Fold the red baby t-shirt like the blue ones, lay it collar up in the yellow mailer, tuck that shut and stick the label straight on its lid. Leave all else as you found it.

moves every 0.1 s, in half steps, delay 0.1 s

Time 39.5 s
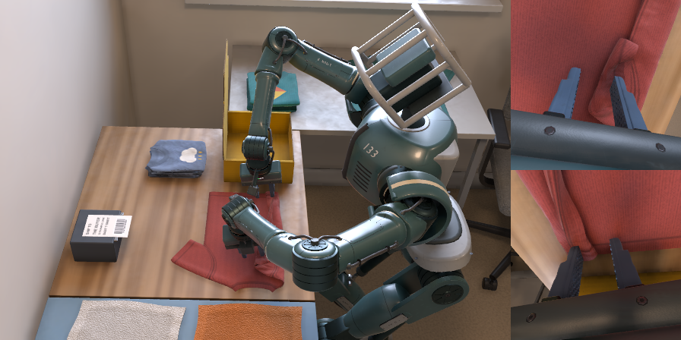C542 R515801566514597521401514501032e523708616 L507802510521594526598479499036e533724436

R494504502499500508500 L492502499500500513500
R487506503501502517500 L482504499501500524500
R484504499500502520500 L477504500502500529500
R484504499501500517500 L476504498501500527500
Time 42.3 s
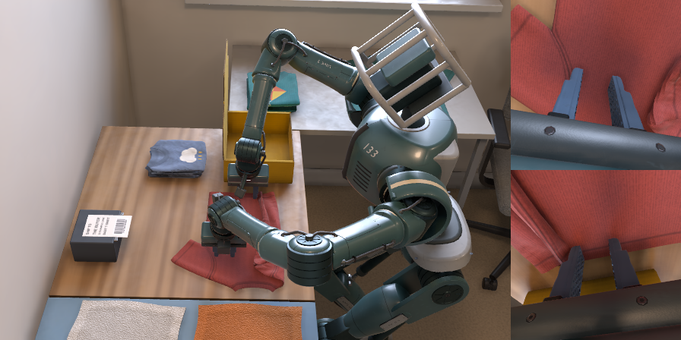C542 R502802565500596528400500502028e522707608 L487802510500596528600501498028e530724439

R488482494530498500500 L473480501507500500500
R488480494530500500500 L473482501507500500500
R486482495527500499500 L473482501507500500500
R476490495517500499500 L467490500506500501500
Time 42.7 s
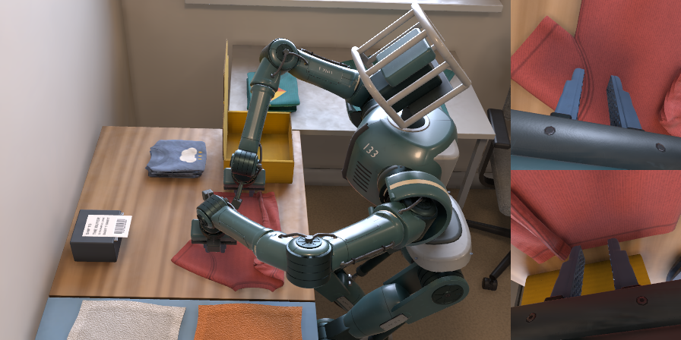C542 R499798564500588548400500501028e521707595 L481798510500594533600500498028e530725439

R463498501510500500500e489530489 L460498500504500499500
R457504503507500500500 L457504500
R455504504506500501500 L458506502503500500500
R456502501506498501500 L458504502
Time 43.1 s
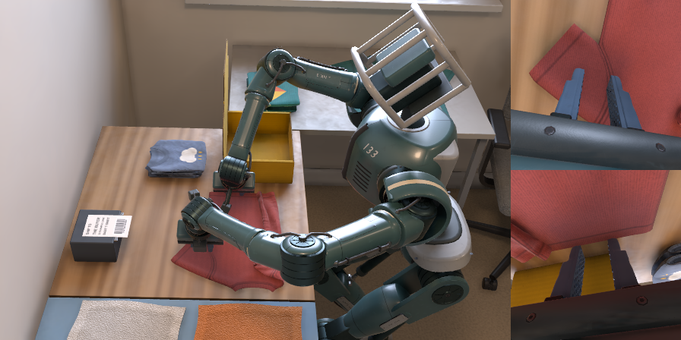C542 R490798564501585553400500502028e519713593 L472798510501594535600500498028e527728443

R456504501506498501500 L457504500503500500500
R456504501506500501500e492532486 L457504500
R461504502506500501500e491536492 L463504501503500500500
R476502501e494524495 L476502501
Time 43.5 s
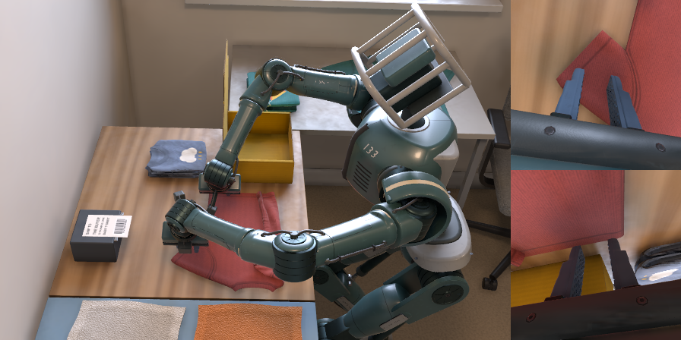C542 R481798564501582557400500502028e517719589 L463799510501593537600500498028e523731449

hold
hold
hold
R497508502 L498508501
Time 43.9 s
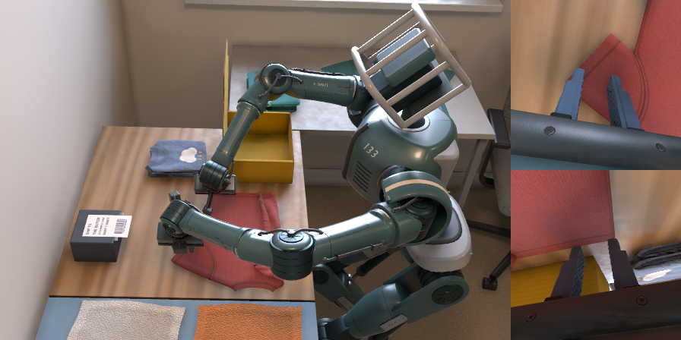C542 R480798564500582557400500501028e517720589 L462799510501593537600500498028e523732449

R494516505 L498516504
R494522505 L498522504
R494520502502500499500 L498520504
R496512501 L500512503
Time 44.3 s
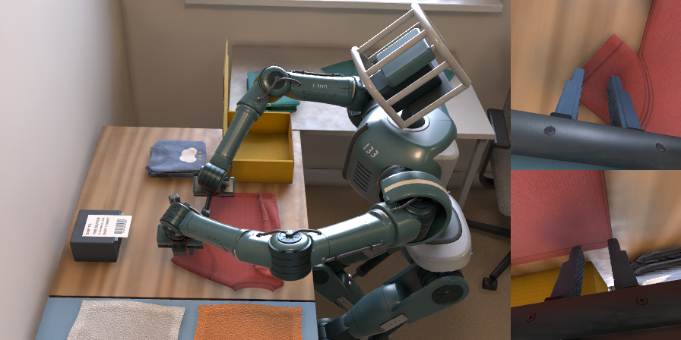C542 R479802565501582558400500501028e517723589 L462803510501593537600500498028e522734450

R498504501
L500500500
hold
hold
R500502500 L500504500
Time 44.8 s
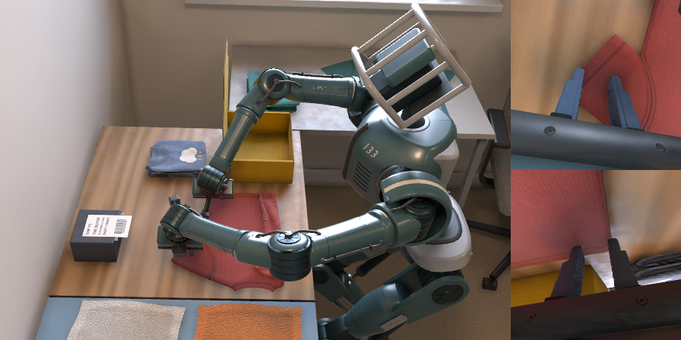C542 R479803565501582558400500501028e516724588 L462804511501593537600500498028e522734451

R500504500 L500506500
R500506500 L500508500
R500506500 L500506500
R500506500 L500506500
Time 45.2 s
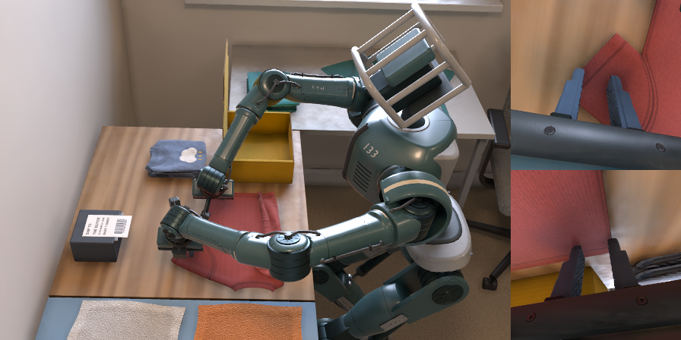C542 R479804565501582558400500501028e516724588 L462805511501593537600500498028e522735451

R500506500 L500508500
R500508500 L500508500
L500508500
L500508500
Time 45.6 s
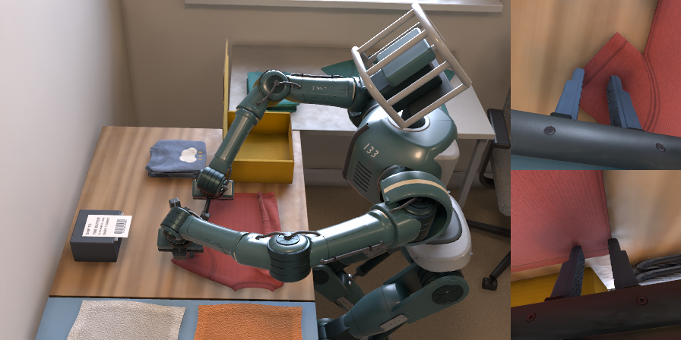C542 R479804565501581558400500501028e516725588 L462806511500593537600501498028e522735451

R500506500 L500510500
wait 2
R500506500497500500496 L500510500499500498496
R502506499 L503508500
R504508499500500500492 L504508499500500500496
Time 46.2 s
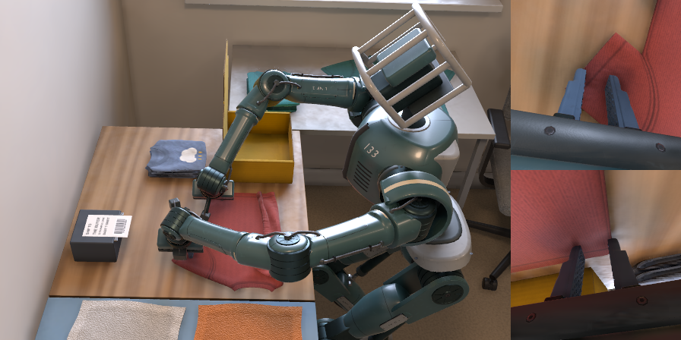C542 R479804565501582557400500501028e516725588 L462806511501593537600500498024e522735451

R504506499 L504508499
R507506500499500498490 L504508499500500500496
L507510500
R503506500500500500494 L506508498499500498496
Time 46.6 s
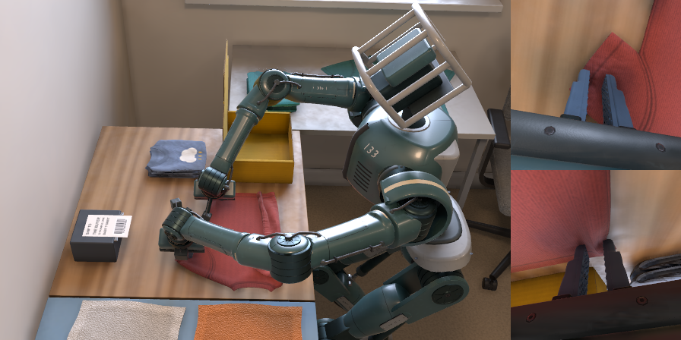C542 R480804565501582558400500501018e516724589 L463806511500593538600501498016e522735450

R506506501 L506508498
R506508501500500500497 L504508499499500498497
R506506501 L507510500
R506506501499500498497 L504510499499498498497
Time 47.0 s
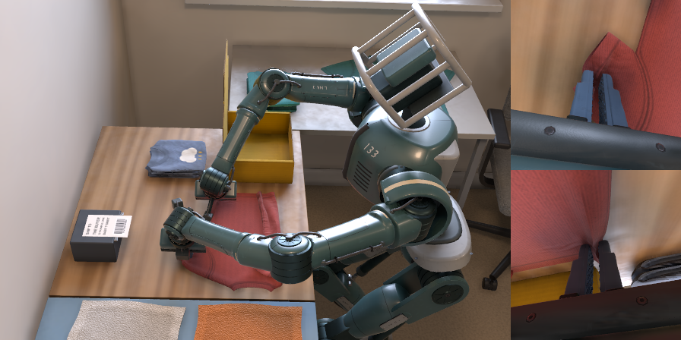C542 R481804565500581558400499501009e516724589 L463806511500593537600501498009e523735449

L506508498
R503508500 L506508498499500498495
R506508501 L507510500
R506506501
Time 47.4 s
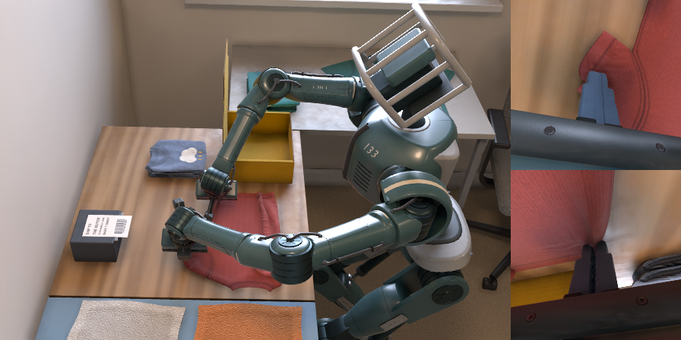C542 R481804565500581558400500501003e516724589 L464806511500593537600501499000e523735449

hold
L504508499
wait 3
L502494499502500499510
L502488499500502497538
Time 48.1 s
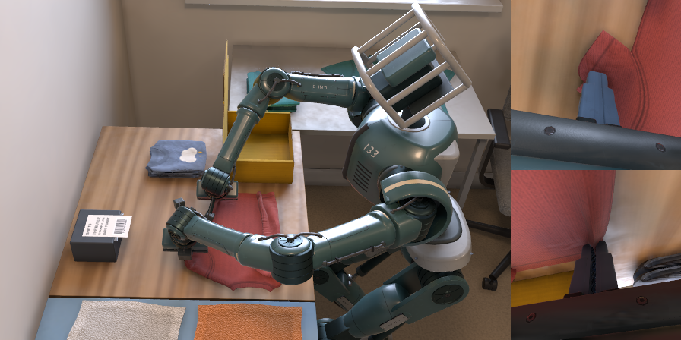C542 R482804565500582558400500501003e516723589 L465806511500593537600501499000e523734448

L500488500493502498500
L497492502484500499500
L496492501480500500500
L494494499483500501500
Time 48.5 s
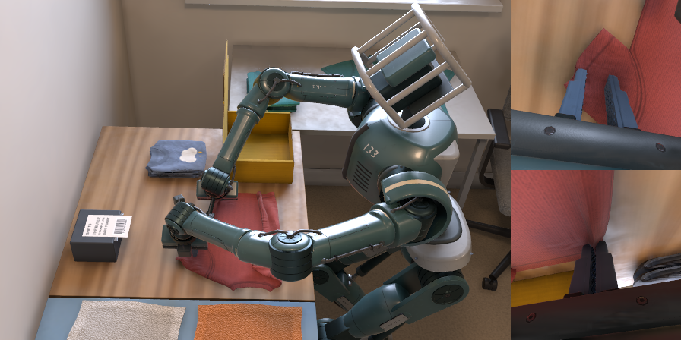C542 R482804565501582558400500501003e516723589 L465804511501595531600499498032e522731452

L497496500490500500500
hold
L498500501
hold
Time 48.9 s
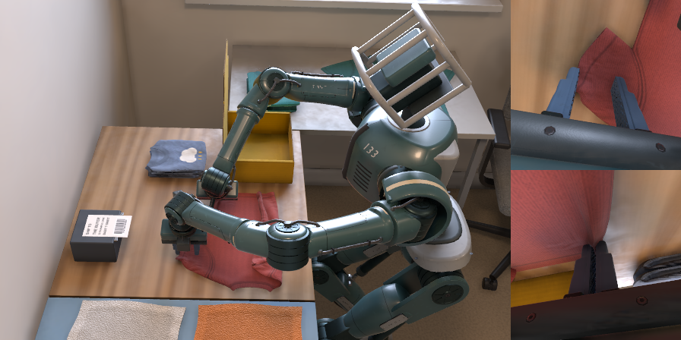C542 R482804565501582558400500501003e516723589 L464803510501597525600499498038e521730454

hold
L504506499498500501500
L509512498498498501500
L506510498
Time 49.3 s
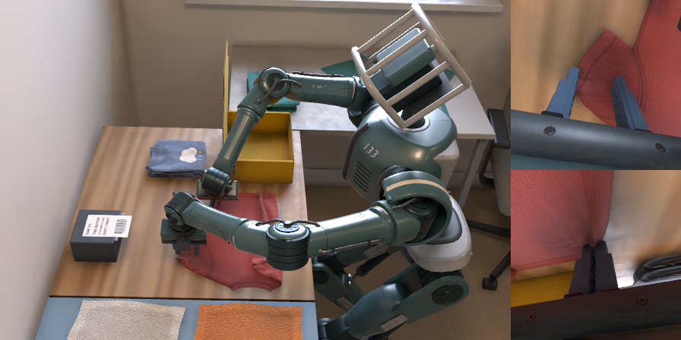C542 R482804565501582558400500501003e516723589 L465804511501597524600500498038e521730453

hold
hold
hold
L500502500
L500506500
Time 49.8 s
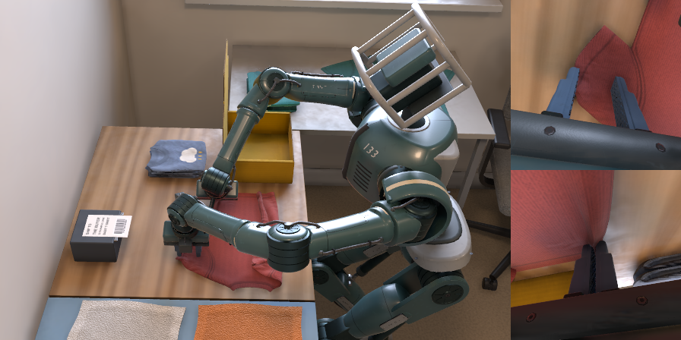C542 R482804565501582558400500501003e516723589 L465805510500597524600500499038e521730453

L500508500
L500508500
L498508501
L498508501
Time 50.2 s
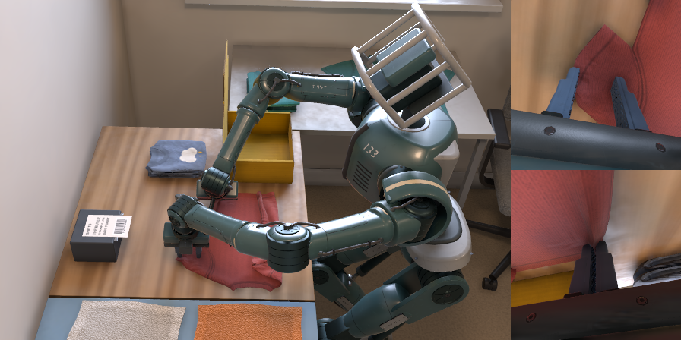C542 R482804565501582558400500501003e516723589 L465806510500597524600500499038e521731453

L500506500
L500508500
hold
L500508500
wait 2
L500508500500500500495
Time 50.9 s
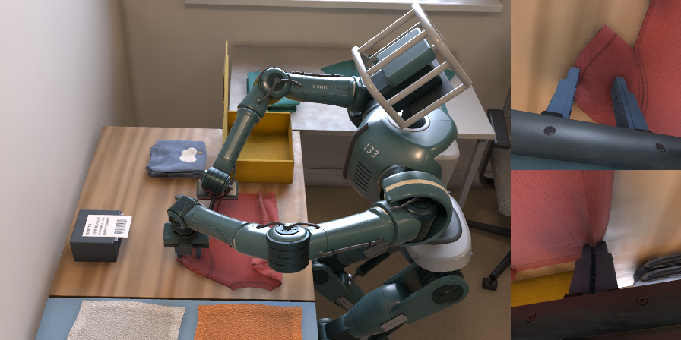C542 R482804565500582558400500501003e516723589 L465806510500597524600500499038e521731453

L503508500
L504508499500500500495
L504508499
L504508499499500498496
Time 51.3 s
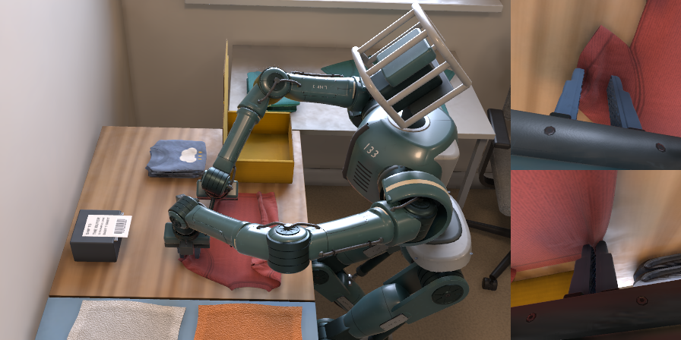C542 R482804565500582558400500501003e516723589 L465806510500597524600500499028e521731453

L507508500
L506508498500500500495
L506508498
L504508499500500500495
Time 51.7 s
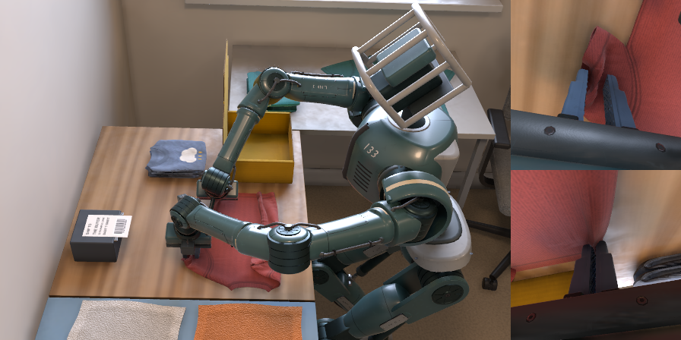C542 R482804565500582558400500501003e516723589 L466806511500597524600501499019e522731452

L506508498
L506510498499500498495
L506510498
L506508498499500498497
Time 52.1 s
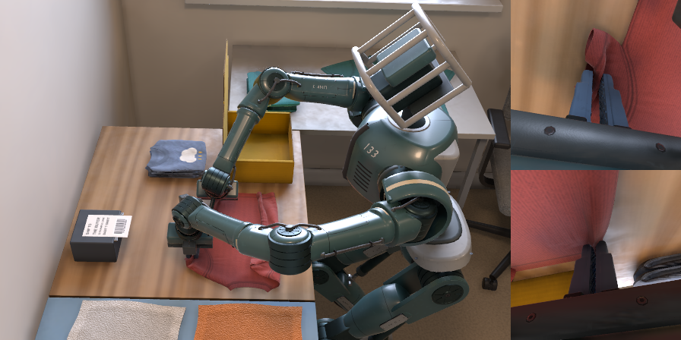C542 R482804565500582558400500501003e516723589 L467806511500597524600501499010e522731452

L506508498
L506510498
L507510500
hold
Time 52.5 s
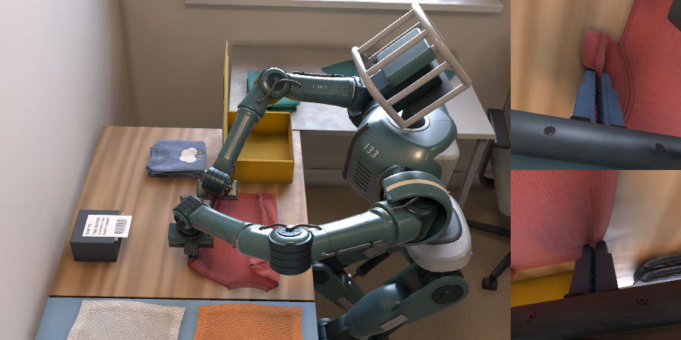C542 R482804565501582558400500501003e516723589 L468806511500597524600501499005e522730451

L504508499
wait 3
L502510499
hold
hold
R503500500498500504500 L509492498507502502500
R506492501497502510500 L513474497513502507500
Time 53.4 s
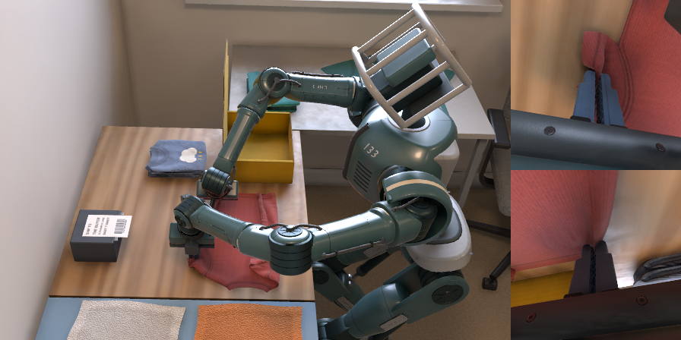C542 R482804565500582558400499501003e517723590 L469806511499597525600501498005e523730450

R507486500497502512500 L516462498517502512500
R507484500497500512500 L517462499515502513495
R507486500498500514500 L522466499517502512500
R507488500500500513500 L523468500517500512500
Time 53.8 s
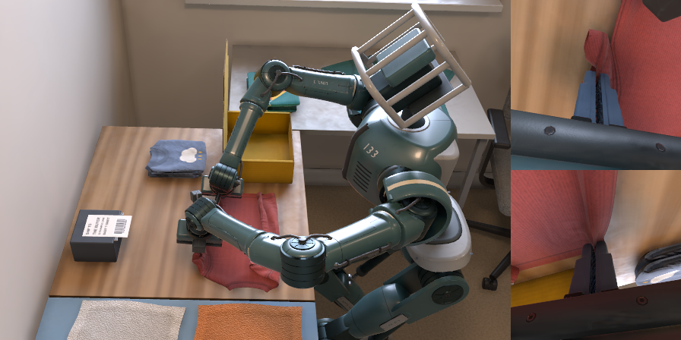C542 R483801565492583556401489502003e517718592 L473798510491592537599511498003e529728439

R510488500500500513500 L524472499513500513500
R510488500497500512500 L527476499507502512500
R510490500497500512500 L530478500503502513500
R510492500497498512500 L532480499503500513500
